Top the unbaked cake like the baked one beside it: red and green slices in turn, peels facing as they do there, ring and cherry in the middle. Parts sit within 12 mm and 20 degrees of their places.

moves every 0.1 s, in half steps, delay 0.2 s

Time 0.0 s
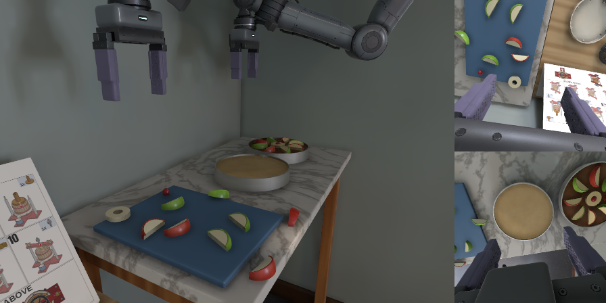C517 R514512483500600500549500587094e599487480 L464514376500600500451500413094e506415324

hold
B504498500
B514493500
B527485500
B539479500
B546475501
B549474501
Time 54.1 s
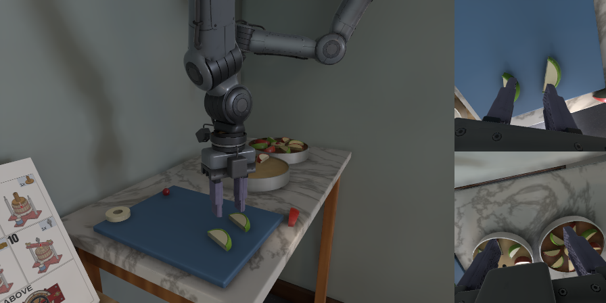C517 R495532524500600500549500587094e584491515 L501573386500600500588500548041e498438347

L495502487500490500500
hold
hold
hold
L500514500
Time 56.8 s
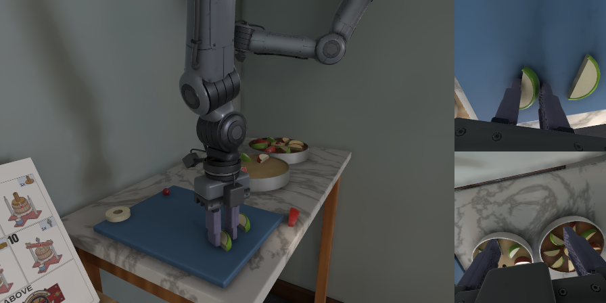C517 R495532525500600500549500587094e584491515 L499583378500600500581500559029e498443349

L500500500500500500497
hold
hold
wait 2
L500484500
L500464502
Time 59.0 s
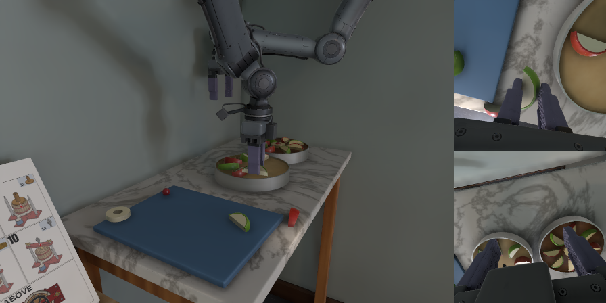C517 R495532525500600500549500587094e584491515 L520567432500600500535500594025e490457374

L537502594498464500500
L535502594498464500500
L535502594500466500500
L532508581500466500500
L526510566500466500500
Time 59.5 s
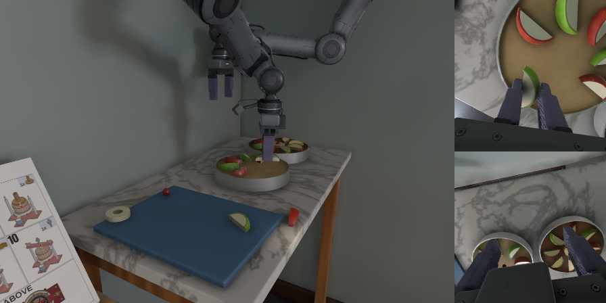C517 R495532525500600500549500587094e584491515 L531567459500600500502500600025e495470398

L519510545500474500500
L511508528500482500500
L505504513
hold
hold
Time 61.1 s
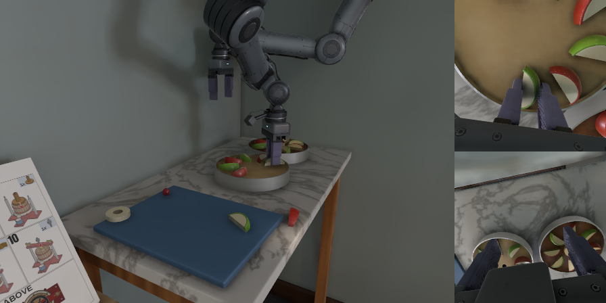C517 R495532525500600500549500587094e584491515 L537577475501600500474500596025e504479412

hold
L500500500498498500515
hold
L500500500500500500500
hold
hold
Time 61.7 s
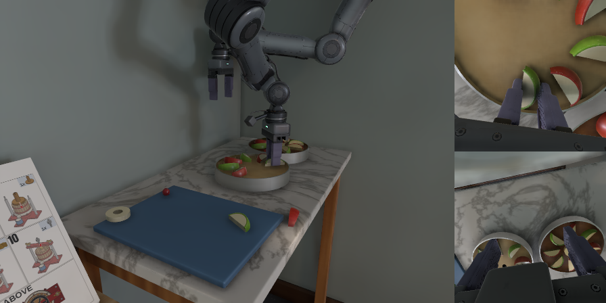C517 R495532525500600500549500587094e584491515 L537577475500600500473500596025e505479413

hold
hold
hold
L500482500
L501466496
L501458469e481486472
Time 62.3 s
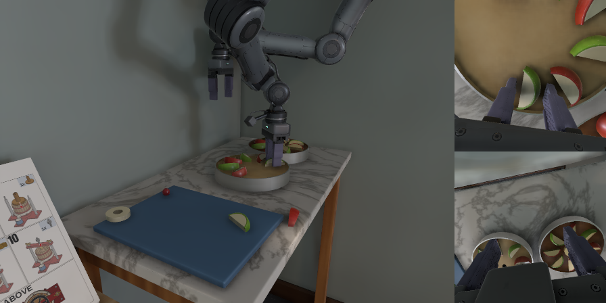C517 R495532525500600500549500587094e584491515 L537577475500600500473500596040e505479413

L503460437e475482447
L502474415500506500500
L502488409500512500500
L504496406500520500500
L504498406500524500500
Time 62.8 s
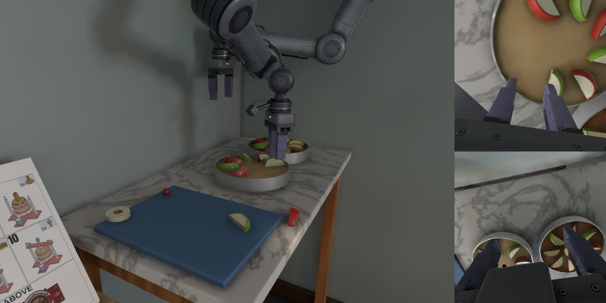C517 R495532525500600500549500587094e584490515 L538567461500600500476500597040e500475402

L504502406500526500500
L504508406500526500500
L504516406500526500500
L504522408500526500500
L502524409500528500500e496462443
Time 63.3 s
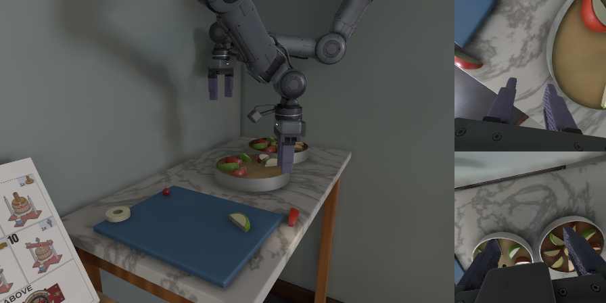C517 R495532525500600500549500587094e584490515 L539568434500600500499500600040e496467379

L503522413500528500500
L503520421500526500500
L504518431500524500500
L500512451500520500500
L501508469502514500500e507490480
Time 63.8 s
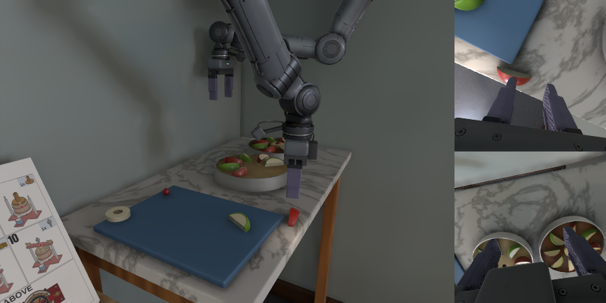C517 R495532525500600500549500587094e584491515 L540574411500600500524500597040e496458364

L501504485500508500500e507496486
hold
hold
hold
L500500500500500500539
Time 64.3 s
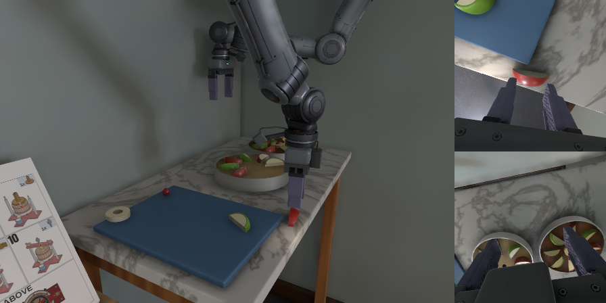C517 R495532525500600500549500587094e584490515 L540576405500600500533500594040e498455359

hold
hold
hold
hold
hold
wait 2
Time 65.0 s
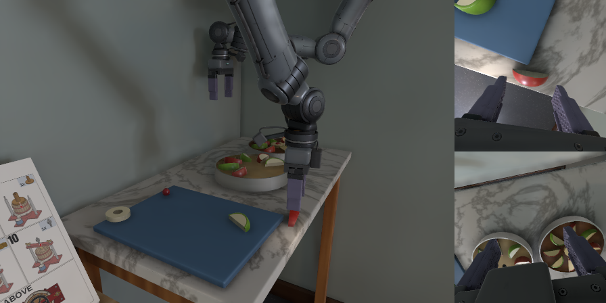C517 R495532525500600500549500587094e584490515 L540576405500600500533500594074e498455359

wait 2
L500514500
L500526500
L502528501502498500500
L500528500
L500528498
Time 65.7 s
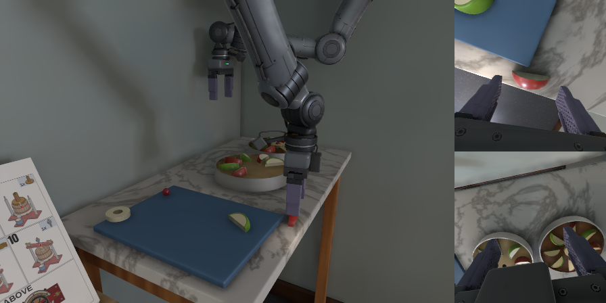C517 R495532525500600500549500587094e584490515 L540579405500600500533500594079e498457360

L500528502500498500500
L500522500
L500514500
L500508498
hold
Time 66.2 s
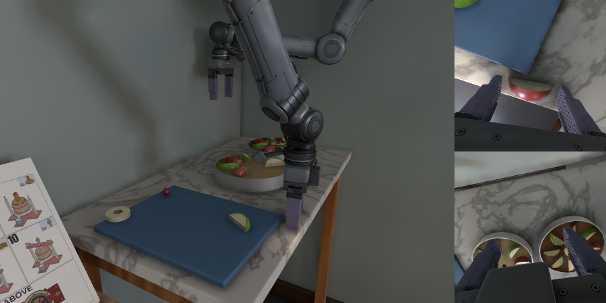C517 R495532525500600500549500587094e584490515 L540586405500600500532500595079e499462363

hold
L500500500500500500497
L500500500500500500496
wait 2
L500500502500500500497
hold
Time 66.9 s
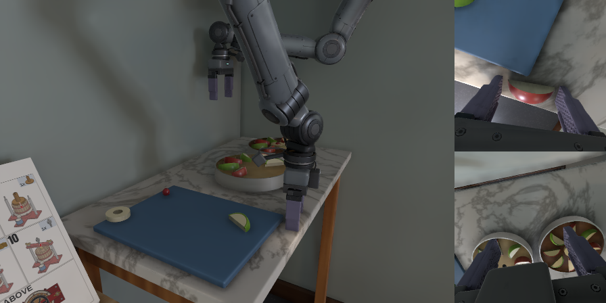C517 R495532525500600500549500587094e584490515 L540587405500600500532500595075e500462364

L502500500500500500497
hold
L500500500500500500497
hold
L500500500500500500497
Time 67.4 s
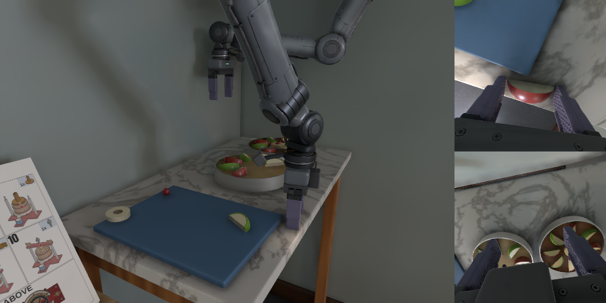C517 R495532525500600500549500587094e584490515 L540587405500600500532500595069e500462364

hold
hold
hold
L500488500
L498472500
L493456498
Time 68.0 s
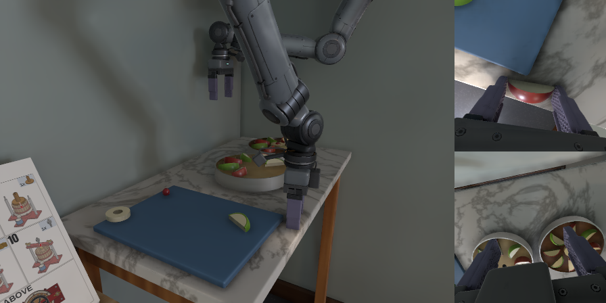C517 R495532525500600500549500587094e584490515 L540587405500600500532500595066e500462364

L490448494498502500500
L476458487495514503500
L462474480492530508500e496476483
L453486476486548512500e495486495
L450494473479562513500
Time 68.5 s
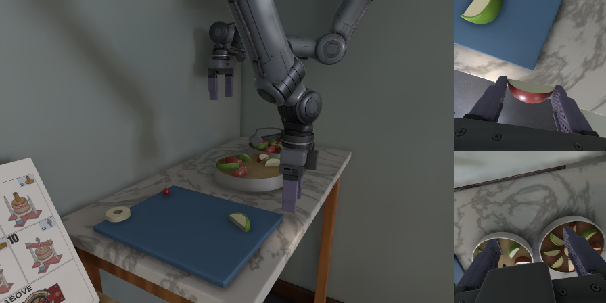C517 R495532525500600500549500587094e584490515 L536576403498600498539503592066e498455358

L447498476475568514500
L448498474472568511500e492506518
L450496471469566510500e494508518
L450496471467564508500
L449496475464564505500
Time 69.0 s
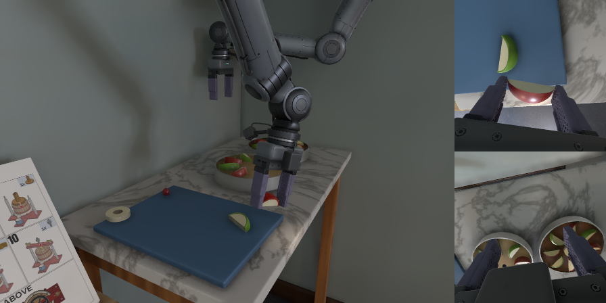C517 R495532525500600500549500587094e584490515 L522574395480596482582526551066e495453361

L450496473461562501500
L450496471459560500500
L450496473457558500500
L451496475454556497500
L452498473452554495500
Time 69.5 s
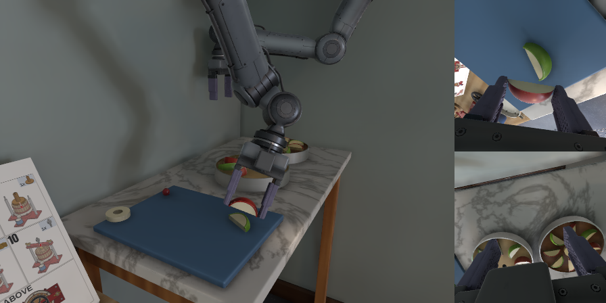C517 R495532525500600500549500587094e584490515 L508573388462586466592534484066e491456371

L452504473449552494500e515538537
L457514477451548492500e523540527
L471530484459536492500e525542527
L485540491472524495500e523538534
L495532497485512497500
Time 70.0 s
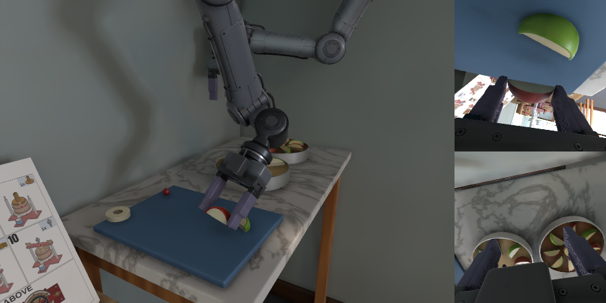C517 R495532525500600500549500587094e584490515 L495575381447570453572509431066e494465381

L500518498
L500508500500500500500
L502504500
L500504500
L500502500
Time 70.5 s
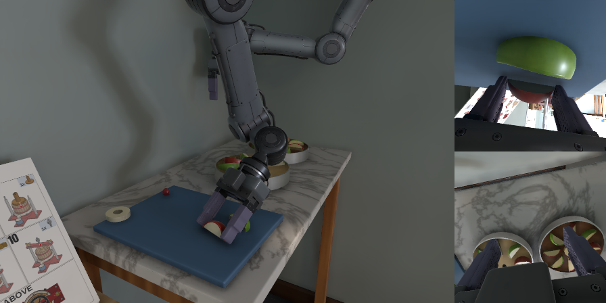C517 R495532525500600500549500587094e584490515 L494581381444567451566500425066e498471387

hold
hold
L500500500500500500514
hold
hold
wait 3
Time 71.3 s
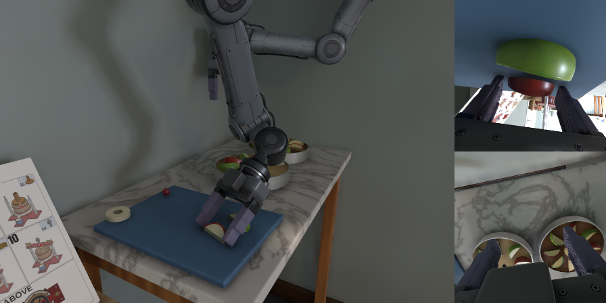C517 R495532525500600500549500587094e584490515 L494581381444567451566500425079e498471387

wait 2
L500490500
L500480500e500492475
L500466498e504490456
L499460496502498500500e505486445
L498474500513490501500e496474450
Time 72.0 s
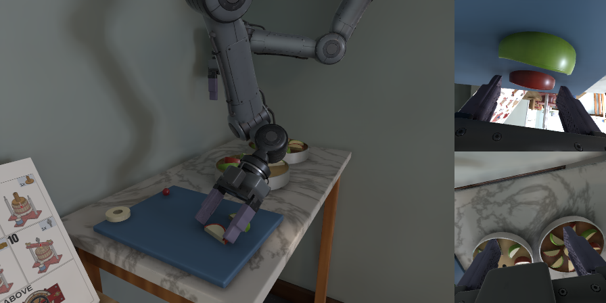C517 R495532525500600500549500587094e584490515 L494579381444567451566500425080e497471385

L500490502525480502500
L502500501542466502500
L503504503552452502500
L505502503553446499500
L508504506553444497500e504440425
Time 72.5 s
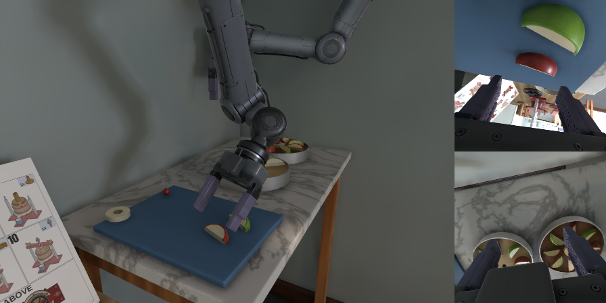C517 R495532525500600500549500587094e584490515 L494573381451575456577514438080e494461372

L507502504550440494500e521450419
L505502503547438491500
L504502507543438490500
L505502505540436486500
L505502503536434481500
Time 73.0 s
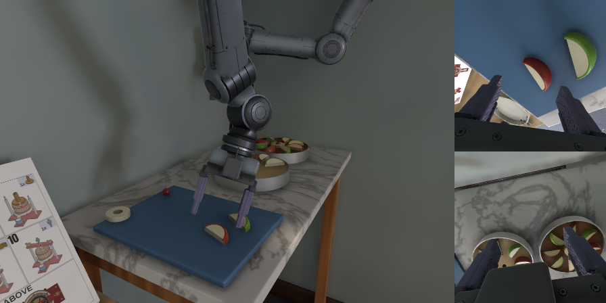C517 R495532524500600500549500587094e584491515 L496574382473593475596527499080e495445355

L505500503530436480500
L505500503522450482500
L502500501515466486500
L500500500507482494500
L500500500
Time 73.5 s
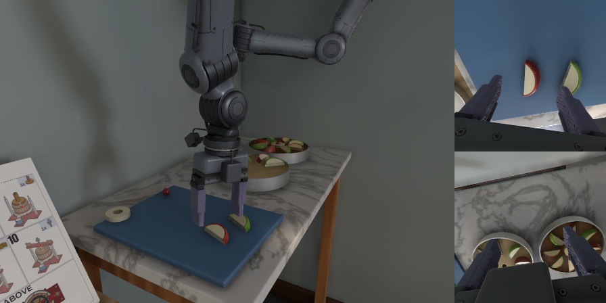C517 R495532525500600500549500587094e584490515 L497574383497600497581504558080e499439346

hold
hold
L500500500500500500461
hold
hold
hold
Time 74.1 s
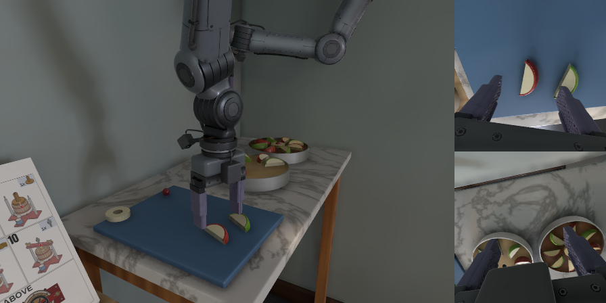C517 R495532525500600500549500587094e584490515 L497574383500600500576500565080e500439345

hold
hold
hold
hold
L500514500
L500528500
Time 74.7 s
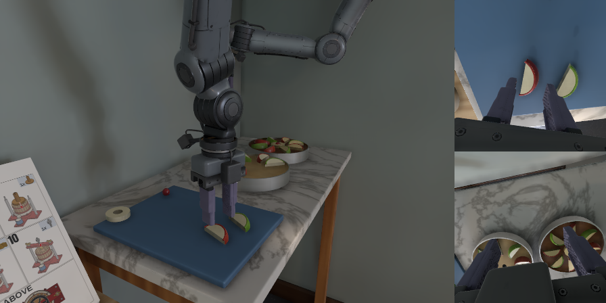C517 R495532525500600500549500587094e584490515 L497574383500600500576500565041e500439345

L502532501
L502530501
L500524500
L500516500500502500500
L500508500
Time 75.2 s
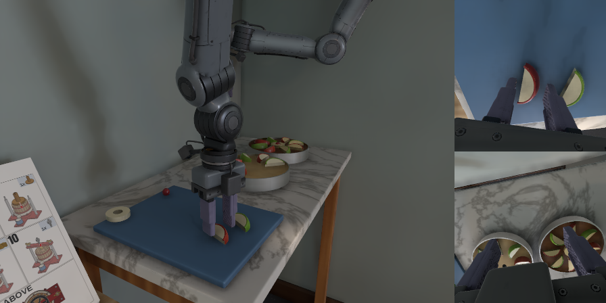C517 R495532525500600500549500587094e584490515 L497581383500600500576500565041e499443348

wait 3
L500500500500500500497
hold
L500500500500500500496
hold
hold
L500500500500500500497
